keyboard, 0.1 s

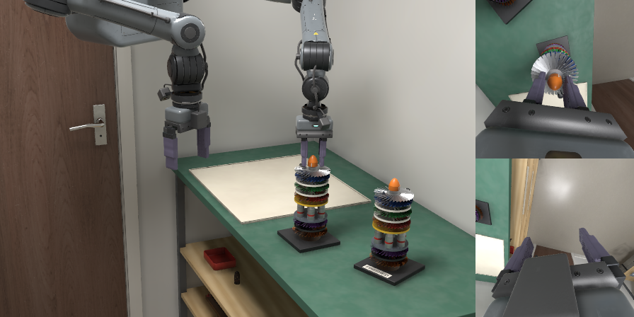R -111 537 1535, 0 100 0, -63 0 -78, 94. L 207 652 1839, 0 100 0, -100 0 0, 36. Base. Camera 893, 0 33 94, 100 0 0

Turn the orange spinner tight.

L> q11
